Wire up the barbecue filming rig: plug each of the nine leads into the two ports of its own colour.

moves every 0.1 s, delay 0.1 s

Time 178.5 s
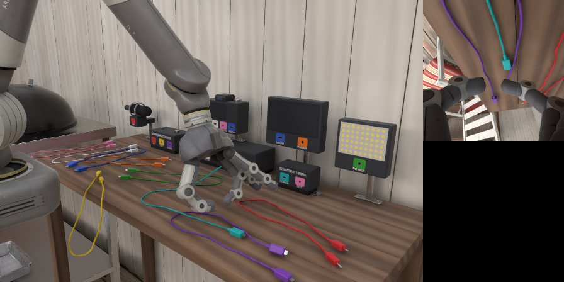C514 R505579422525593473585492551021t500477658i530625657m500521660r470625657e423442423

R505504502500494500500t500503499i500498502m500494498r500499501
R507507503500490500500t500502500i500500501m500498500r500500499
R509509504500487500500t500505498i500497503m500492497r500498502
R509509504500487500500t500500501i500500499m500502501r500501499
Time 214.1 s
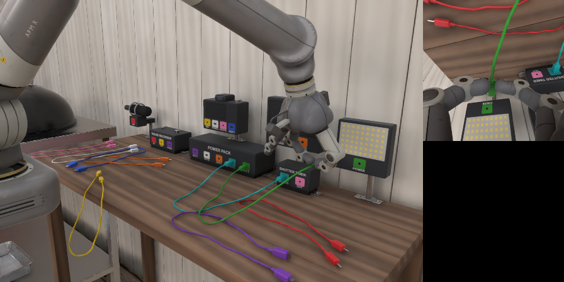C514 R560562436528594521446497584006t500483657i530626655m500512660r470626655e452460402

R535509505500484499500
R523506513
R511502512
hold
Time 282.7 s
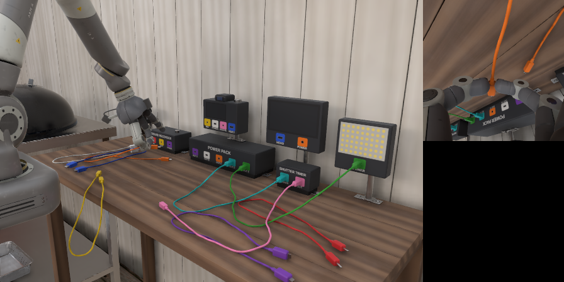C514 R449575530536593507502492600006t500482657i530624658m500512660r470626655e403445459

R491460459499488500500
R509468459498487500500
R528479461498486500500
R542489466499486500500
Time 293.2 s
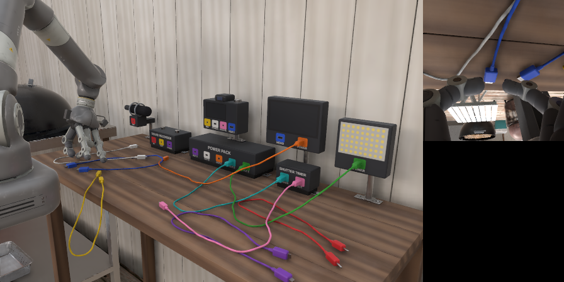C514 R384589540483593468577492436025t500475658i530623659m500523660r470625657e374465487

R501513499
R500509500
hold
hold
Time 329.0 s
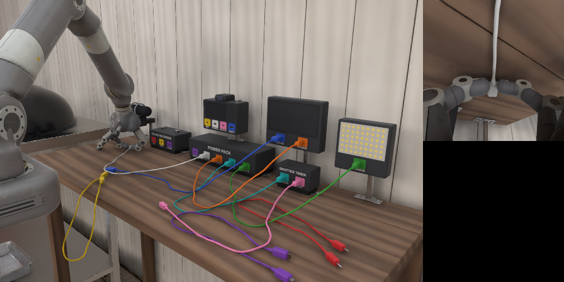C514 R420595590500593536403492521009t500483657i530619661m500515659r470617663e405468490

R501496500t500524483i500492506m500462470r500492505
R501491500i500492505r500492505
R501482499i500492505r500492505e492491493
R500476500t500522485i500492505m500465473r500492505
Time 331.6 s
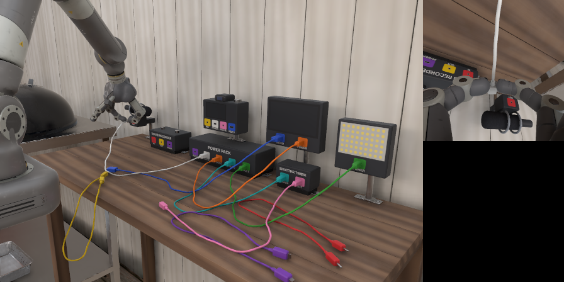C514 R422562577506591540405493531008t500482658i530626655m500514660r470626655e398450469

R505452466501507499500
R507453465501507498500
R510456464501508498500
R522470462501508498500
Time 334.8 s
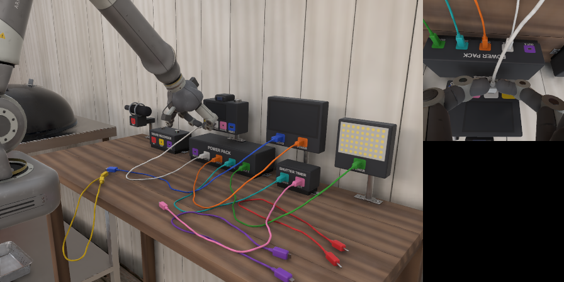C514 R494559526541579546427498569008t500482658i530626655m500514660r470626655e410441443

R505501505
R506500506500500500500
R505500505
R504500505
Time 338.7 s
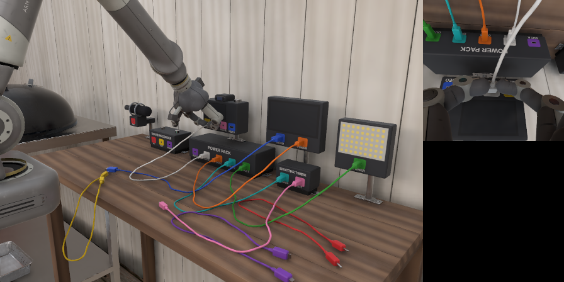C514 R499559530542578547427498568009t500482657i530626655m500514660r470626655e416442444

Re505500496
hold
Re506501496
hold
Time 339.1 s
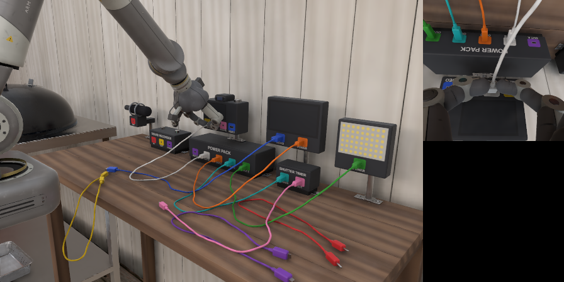C514 R499559530542578547427498568009t500482657i530626655m500514660r470626655e418442442

Re506501495
hold
Re506501495
Re507501494
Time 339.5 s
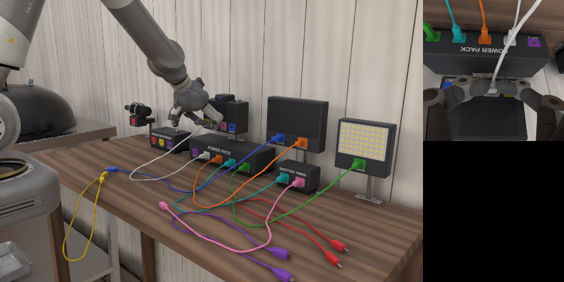C514 R499559530542578547427498568009t500482657i530626655m500514660r470626655e420443440

Re506501495
Re506501495
Re507502494
Re508502494
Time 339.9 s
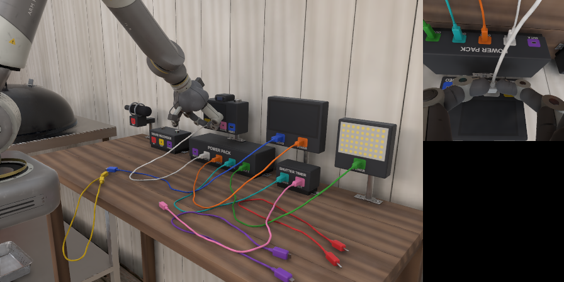C514 R499559530542578547427498568009t500482657i530626655m500514660r470626655e422443437

Re508502494
Re509502493
Re510503492
Re511503491
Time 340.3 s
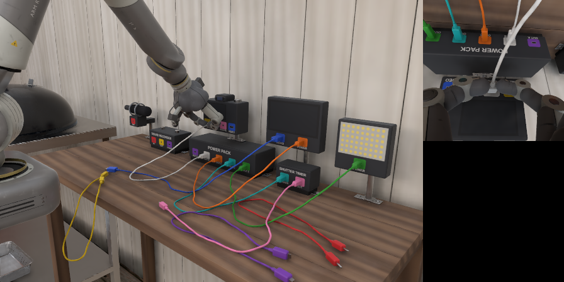C514 R499559530542578547427498568009t500482657i530626655m500514660r470626655e425444434

Re512504491
Re513504490
Re514505489
Re516507487
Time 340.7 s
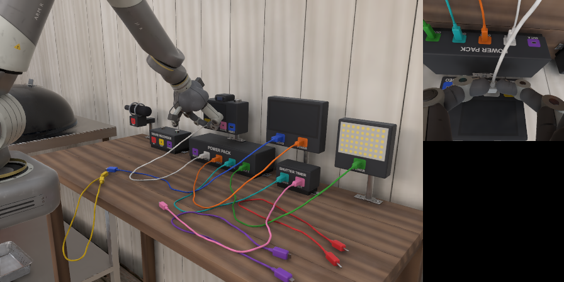C514 R499559530542578547427498568009t500482657i530626655m500514660r470626655e430445430

Rt500510494m500484491e517508486
Rt500504498m500493497e513506490
R500500500t500499500m500501500
R496499496t500498500m500502500
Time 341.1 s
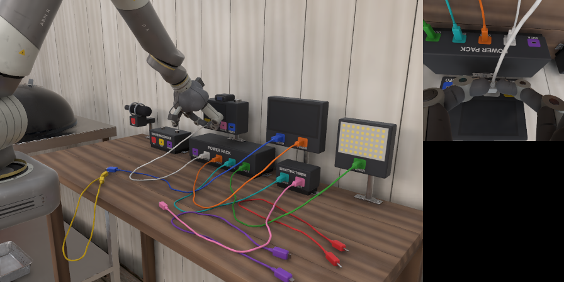C514 R499559530542578547427498568009t500482657i530626655m500514660r470626655e436448425

R492496491t500496500m500503500
R488492485t500495500m500506500
R486490480i500499501r500499501
R485490477
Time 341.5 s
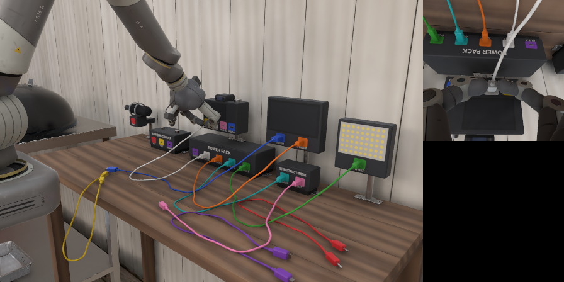C514 R495557526542578547427498568015t500479657i530626655m500517660r470626655e431445423

R486493475
R489501473499499501500i500499501r500499501
R491508471499497501500t500500501
R492511470500496501500
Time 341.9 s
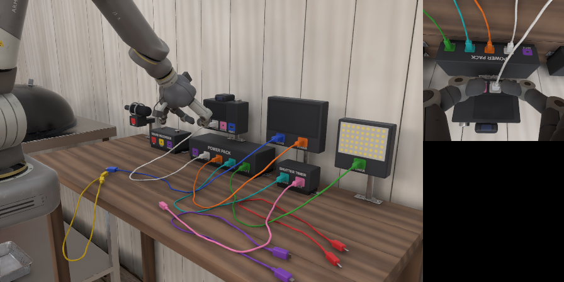C514 R490554517542578547427498568020t500477657i530625656m500520660r470625656e419441416

R492511471499493502500
R493511473498489502500
R496510474498487502500e531524443
R495509475498486503500e528529444
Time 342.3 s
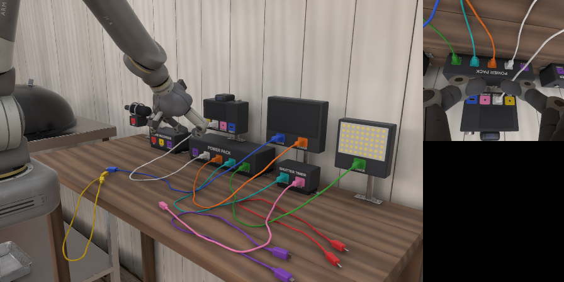C514 R485559502535580549420498559020t500477658i530625657m500521660r470625657e423444400

R493510475497484503500e526534445
R493511474496482503500e525539448
R494510475496482503500e524542452
R494511474495480503500e522545457
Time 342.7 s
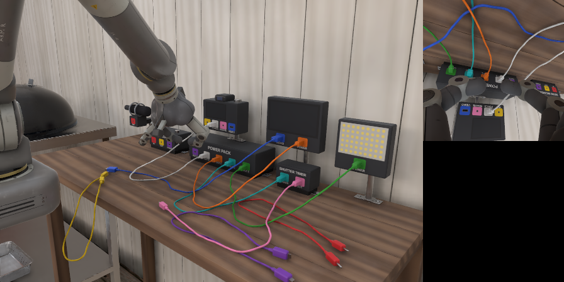C514 R482564491519583553408497538020t500477658i530625657m500521660r470625657e434458376

R493513469494476502500
R491515465493473502500e514544467
R490516460492471502500e515549470
R489518457491468502500e516551474
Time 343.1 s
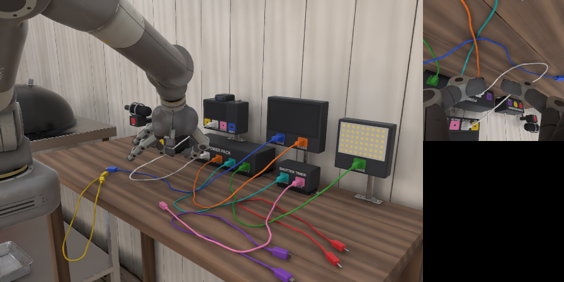C514 R478569477498587549400496503020t500477658i530625657m500521660r470625657e441478358

R490521455491466501500e513541484
R489524455490466499500e507518495
R492526468492476499500
R496526486495489500500
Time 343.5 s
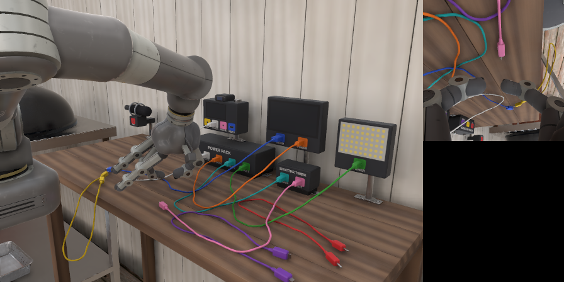C514 R473578457477592533411494455020t500477658i530625657m500521660r470625657e444496348

R500518497
R500507500
hold
hold
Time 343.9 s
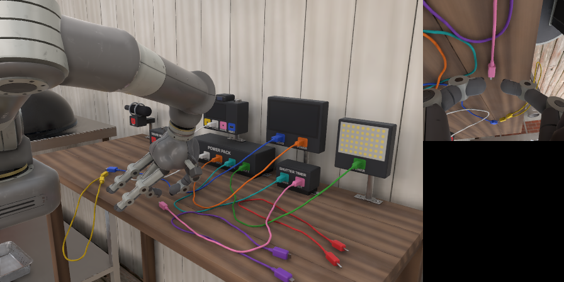C514 R472585454474593527416492447020t500477658i530625657m500521660r470625657e447497350

R501500500
hold
hold
R501500500
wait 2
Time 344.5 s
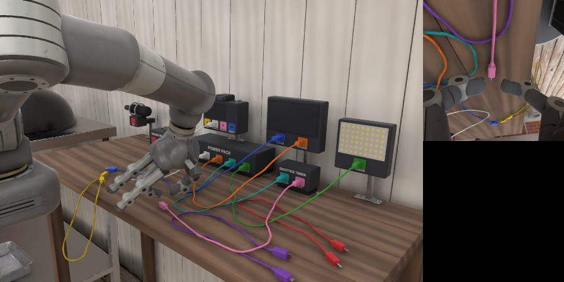C514 R472585453474593526416492447020t500477658i530625657m500521660r470625657e447496350

R499508500
R499516499
R500519499
R500517500
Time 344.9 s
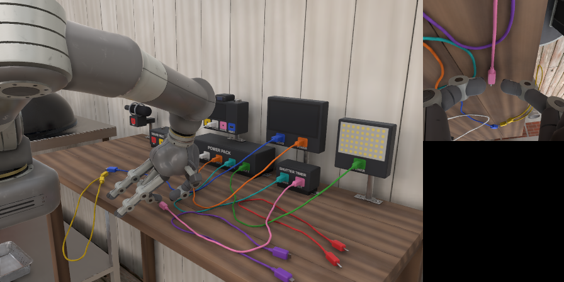C514 R472590453474593526416492447020t500477658i530625657m500521660r470625657e448498350

R499513500
R499509500
hold
R499502499
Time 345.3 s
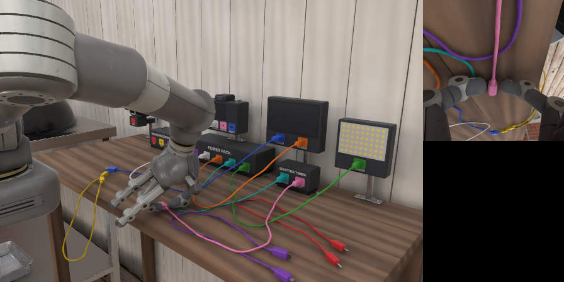C514 R472595453475593527416492447020t500477657i530625657m500521660r470625657e449500350

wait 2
Rt500504500m500495500
hold
Rt500504500m500495500
Rt500499500m500495500
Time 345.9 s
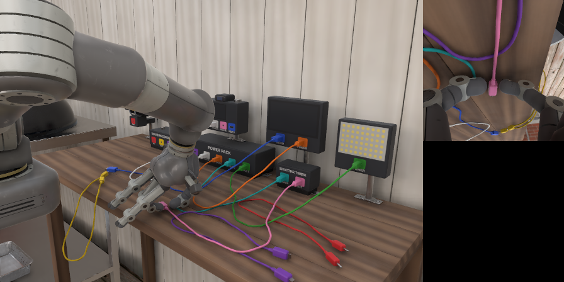C514 R472595453475593527416493447015t500479657i530625657m500517660r470625657e449500350

Rm500495500
Rm500495500
Rm500495500
Rt500505499i500499501m500492496r500499501
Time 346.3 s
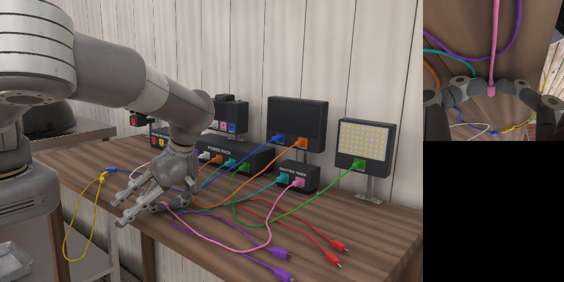C514 R472595453475593526416492447011t500479657i530625657m500512660r470625657e449500350

Rt500516493i500494505m500478484r500494505
Rt500525486i500493506m500466471r500493506
R499499500t500527483i500492506m500464468r500492506
R499494500i500492506r500492506
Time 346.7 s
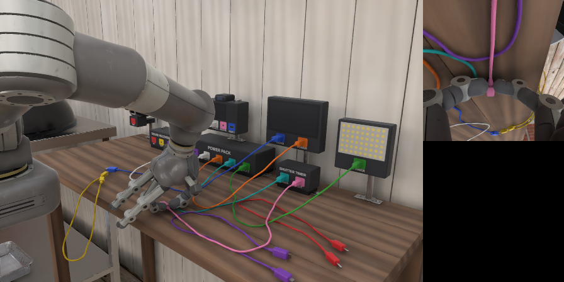C514 R472595453475593526416492447006t500480657i530620660m500510659r470620661e449500350

R499487500t500527482i500492506m500463468r500492506e496497498
R499478500t500526482i500492505m500463469r500492505e493494497
R500479500t500523484i500492505m500468475r500492505
R500490500500500500500t500523485i500492505m500480490r500492505
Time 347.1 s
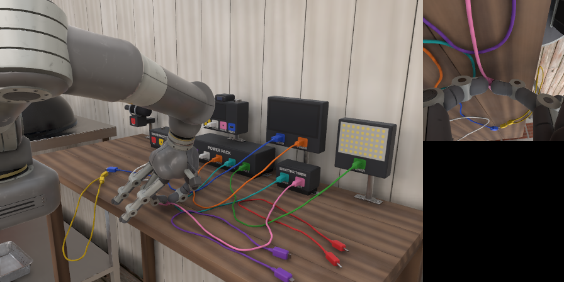C514 R472589453475593526415492447000t500482660i530611667m500500652r470611668e447498349

Rt500520488i500492505m500484494r500492505
Rt500516490i500492505m500488497r500492505
Rt500515490i500491504m500490497r500491504
Rt500514491i500495502m500492499r500496502
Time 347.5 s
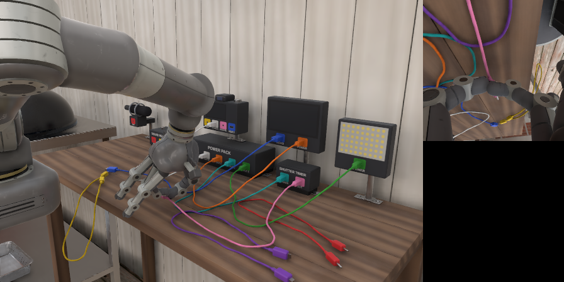C514 R472587453475593526415492447000t500482661i530601673m500500654r470601673e446497349

Ri500509495m500492498r500509494
Ri500523486r500524485
Ri500524484r500524484
Ri500519485r500518486
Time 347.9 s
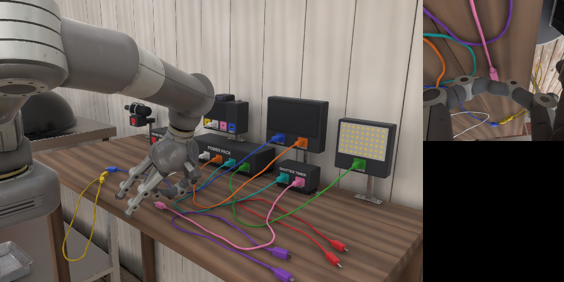C514 R472587453475593526416492447000t500483661i530607670m500501656r470607670e447497349

Ri500511491r500510492
hold
hold
hold
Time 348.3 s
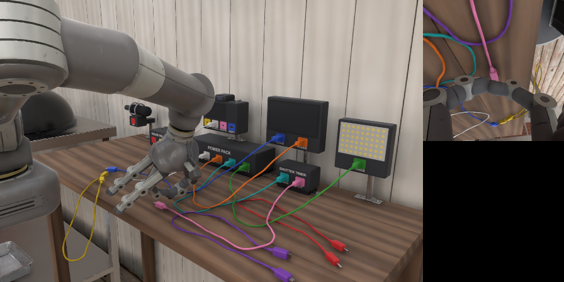C514 R472587453475593526416492447000t500483661i530626655m500501656r470626655e447497349

hold
hold
R495500504500501500500t500499497i500498502m500515504r500499501
R490501509500502500500t500493498m500521504
R487502511
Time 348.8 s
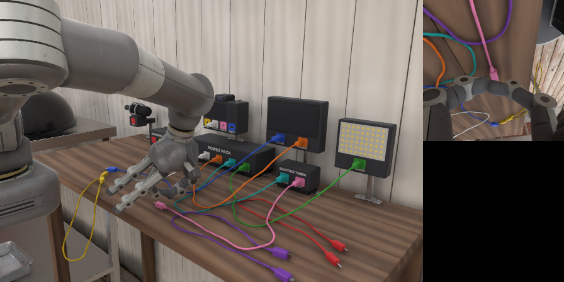C514 R471587454475593527415492448000t500483661i530626656m500502656r470626656e447497350

R489503510t500494499
R493505505m500503501
R498508502
R500511500
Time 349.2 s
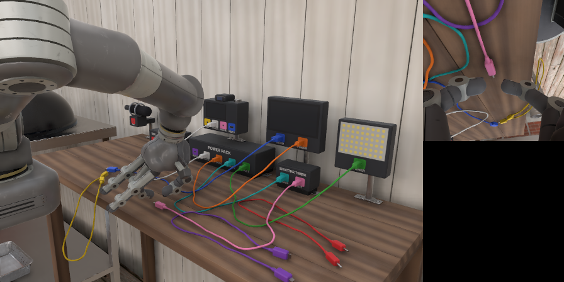C514 R466588458475593527415492449021t500477658i530624657m500521660r470625657e448497351

R500514500
R500512500
R501508500
R505503504
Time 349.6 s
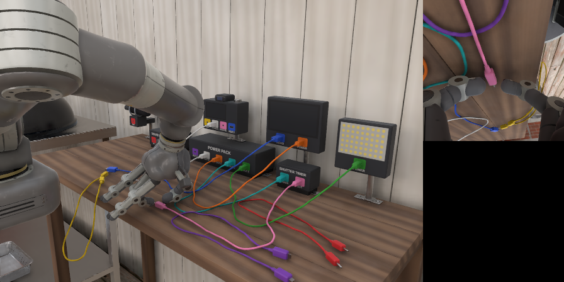C514 R466594458475593527415492449021t500477658i530624657m500521660r470625657e450499351

R509501507
R507500505
R503500500
R503500491e495504493
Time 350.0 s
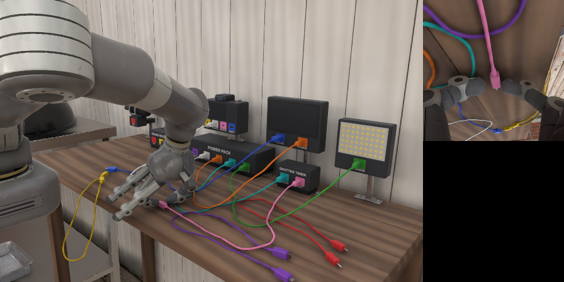C514 R469595460475593527415492449021t500477658i530624657m500521660r470625657e453500353

R505500484
R504500488
hold
hold
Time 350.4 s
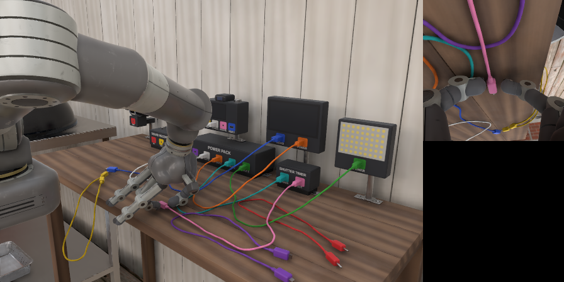C514 R471595455475593527415492449021t500477658i530624657m500521660r470625657e450501350

hold
R501500500500496500500
R501501500500493500500e506512500
R502502500500492500500e509538493
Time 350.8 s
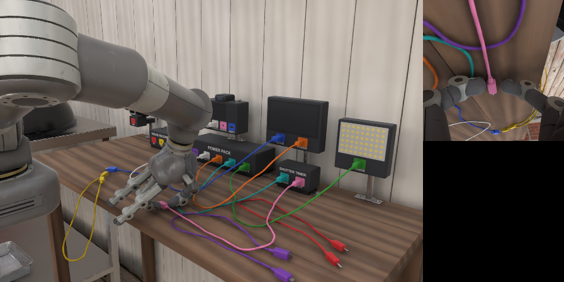C514 R471595455475593526416492446021t500477658i530624657m500521660r470625657e450500351

R502502500500495500500t500500501e508539493
R501502500e503519496
Re501505499
Rt500498502
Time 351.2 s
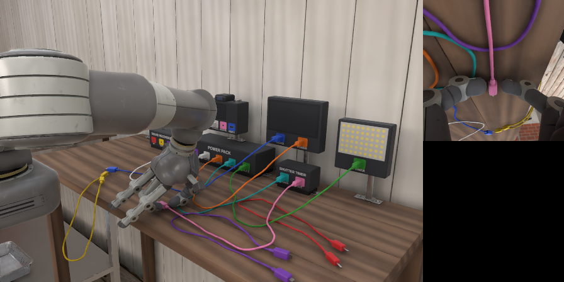C514 R471595455473593525420493440020t500478657i530624657m500521660r470625657e453513348

Rt500500502m500498500
Rt500504501m500495500
Rm500495500
Rt500504500m500495499
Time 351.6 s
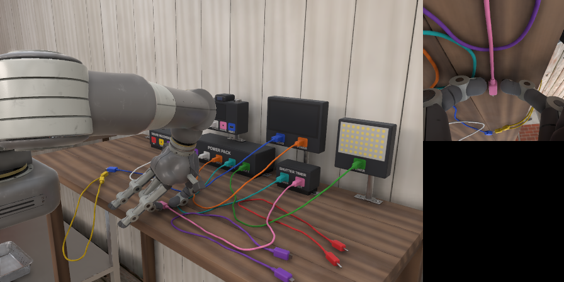C514 R471595455473593525420493440018t500478658i530624657m500519660r470625657e453513348

Rt500504500m500495500
Rm500495500
Rt500500499m500497499
Rt500511494i500496503m500481488r500497503
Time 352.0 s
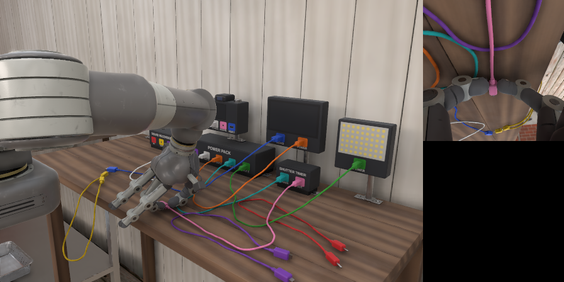C514 R472595455473593525420493440010t500481658i530624657m500515661r470625657e453513348

Rt500521487i500493506m500468475r500493506
Rt500526483i500493506m500463468r500491508
Ri500492506m500463469r500492506
Ri500492506r500492506e501505500
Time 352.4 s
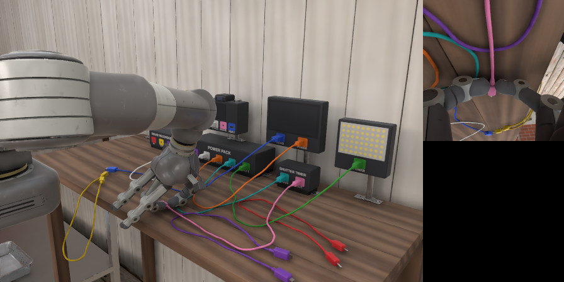C514 R471595455473593525420493440006t500482657i530620661m500512659r470621660e453513348

Rt500525483i500492506r500492506e501513498
Ri500492505r500492505e501517497
Ri500492505m500462468r500492505e501514498
R499499500t500525483i500493504r500495503
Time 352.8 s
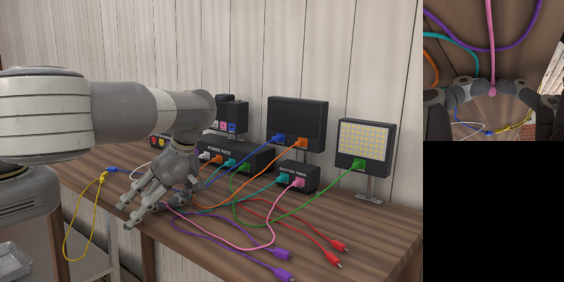C514 R471595455473593525420493440006t500483657i530611668m500513659r470611668e453518348

R499495500i500493504r500494503
R500488500t500524484i500493504m500464471r500494503
R501479500500501500500t500521487i500491504m500467476r500492504e499507498
R501478500500502501500t500518489i500491504m500471480r500491504e500520496
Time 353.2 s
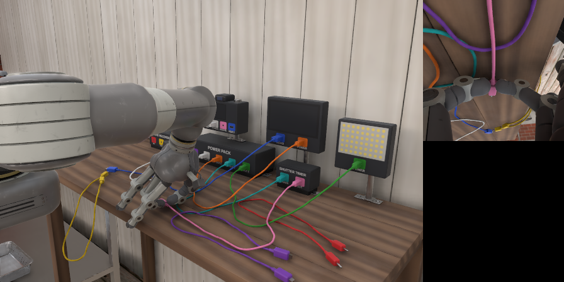C514 R471593455473593524420492440006t500484657i530601674m500513660r470602673e453517347

R500488500t500515491m500475484r500491504e501514498
R500497500500500500500t500517490i500496502m500472481r500495502
Rt500518489i500498500m500471480r500497501
Rt500515491i500498500m500475484r500497501
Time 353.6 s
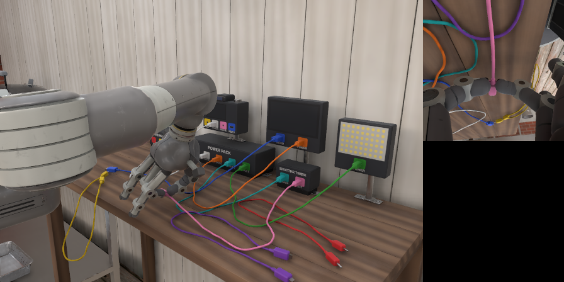C514 R472587455473593525419492442006t500483657i530592678m500513660r470592677e453523346

Rt500512493m500479487r500499500
Ri500502499r500501499
R498500502500499500500i500503499r500503499e502506501
R497500502e502507501
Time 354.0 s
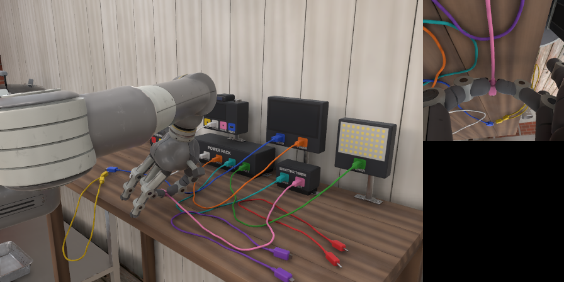C514 R471587455473593525419492442006t500483657i530591678m500513660r470591678e453523346

R498500501499499499500e502504501
Re501501500
R500500500500500500500
Ri500505498r500505498
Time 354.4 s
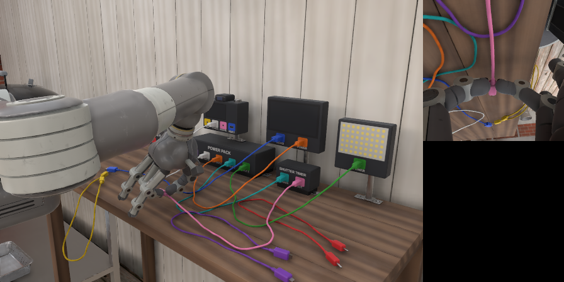C514 R471587455473593524420492441006t500483657i530593677m500513660r470593677e454525347

Ri500519490r500520489
Ri500524485r500524485
Ri500524484r500524484
Ri500518486r500517487
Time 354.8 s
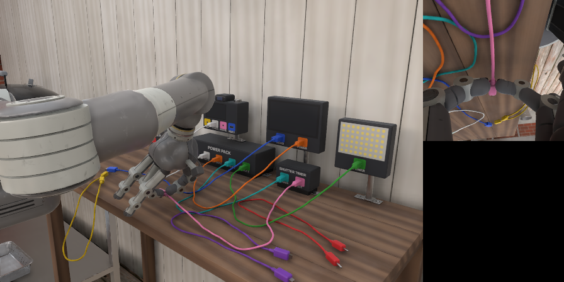C514 R471587455473593524420492441006t500483657i530608669m500513660r470609669e454525347

hold
hold
hold
hold
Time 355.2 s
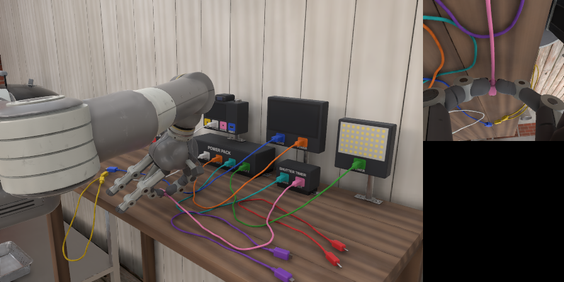C514 R471587455473593524420492441006t500483657i530626655m500513660r470626656e454525347

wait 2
R501486501500503501500
R502471504500508502500
R504458508499518504500e500488502
R507450514498528506500e502489503
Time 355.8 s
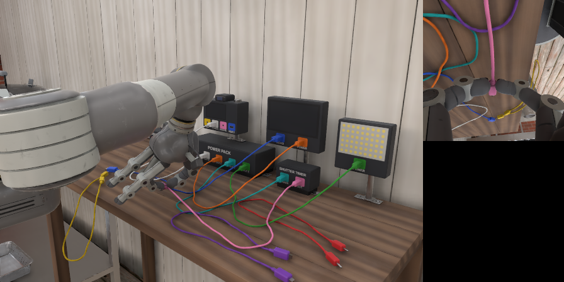C514 R471580456473593526417491445006t500483657i530626655m500513660r470626656e453522347

R509448519499533507500e505490507
R510453524500535508500e508491510
R513469536501534507500e516495517
R517485548502532507500e525502526
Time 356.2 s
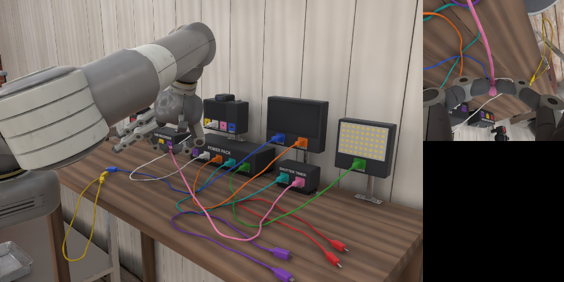C514 R475558464479591535402481490006t500483657i530626655m500513660r470626656e455517350

R519496555503531506500e528506531
R519501556503530505500e527506533
R518502556504528505500e525506533
R519504556505527504500e523504535
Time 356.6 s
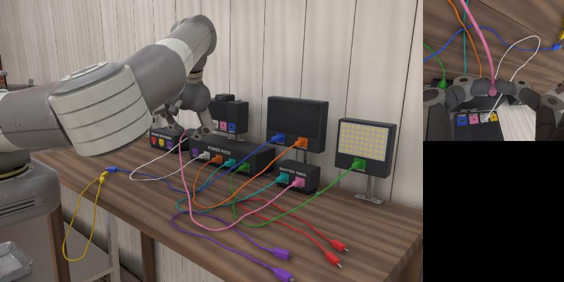C514 R484555487490589545411472536006t500483657i530626655m500513660r470626656e467517363

R522507554504524503500e522504537
R523509550504520502500e520506538
R522509538503512500500
R518507524502504499500
